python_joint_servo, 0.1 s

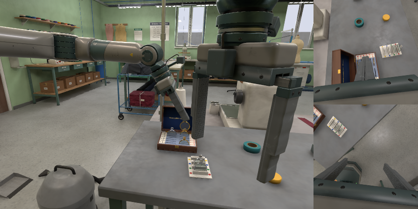R joints 93 42 -83 89 -88 98 -133, 666 -282 206, 0 0 -100, 0 -100 0, 128. L joints 86 20 -90 68 -99 58 -168, 839 47 119, 39 -31 -87, -62 -79 0, 0. Torso joints 743. Camera 431 -465 364, 47 84 -29, 87 -48 1
right.servo_j([1.615, 0.735, -1.452, 1.552, -1.543, 1.718, -2.319])
right.gripper.move(0.128)
left.servo_j([1.492, 0.349, -1.569, 1.185, -1.735, 1.005, -2.937])
left.gripper.move(0.000)
torso.move(0.743)

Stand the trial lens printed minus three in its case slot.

left.servo_j([1.477, 0.346, -1.574, 1.181, -1.746, 0.989, -2.936])
